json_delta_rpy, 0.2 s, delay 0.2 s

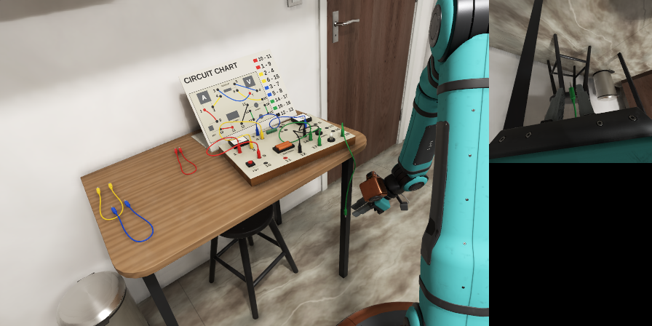R 585 -87 525, 31 61 -73, -93 35 -10, 23. Base. Camera -186 347 1298, 85 -7 -52, -17 -97 -15

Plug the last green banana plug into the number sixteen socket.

{"arm": {"position": {"x": 1.3, "y": 4.1, "z": -0.7}, "rotation": {"roll": -0.1, "pitch": -0.1, "yaw": 0.1}}}
